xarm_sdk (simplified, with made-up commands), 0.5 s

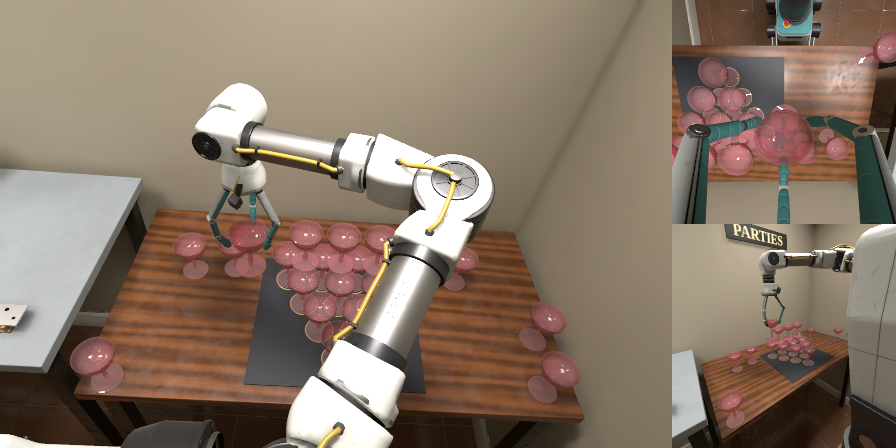R 553 -75 1061, 0 1 -100, 50 86 1, 74, tips 0 -43 199, 37 22 199, -38 21 200. Base. Camera -76 -215 1733, 71 -4 -70, 1 -100 7
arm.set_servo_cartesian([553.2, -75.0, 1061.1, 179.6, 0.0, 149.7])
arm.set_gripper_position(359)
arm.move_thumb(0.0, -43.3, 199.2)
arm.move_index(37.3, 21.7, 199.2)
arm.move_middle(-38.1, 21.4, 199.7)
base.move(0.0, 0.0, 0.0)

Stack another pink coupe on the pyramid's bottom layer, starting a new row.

arm.set_servo_cartesian([563.1, -219.8, 1096.4, 180.0, 0.0, 149.7])
arm.set_gripper_position(286)
arm.move_thumb(0.0, -39.2, 198.4)
arm.move_index(32.7, 18.7, 198.5)
arm.move_middle(-32.1, 18.3, 198.7)
base.move(0.0, 0.1, 0.0)
